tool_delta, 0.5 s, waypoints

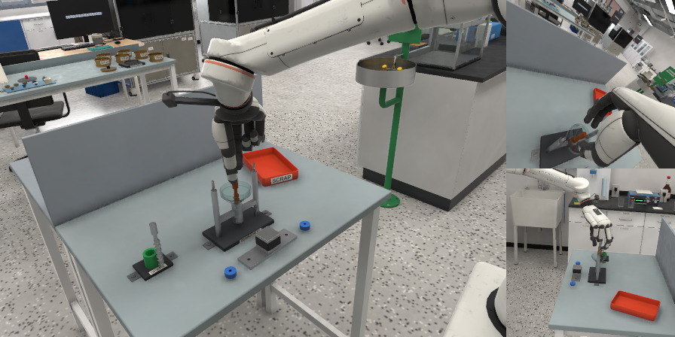R -67 400 763, 0 100 0, -2 0 100, 40, tips 22 35 177, 34 97 178, 9 97 178, -14 58 94, -31 56 84. Base. Camera 574, -2 47 88, 100 5 0

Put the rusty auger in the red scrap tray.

R500500530500500500482t500509500i500488500m500490500r500500500l500500499 B500500500
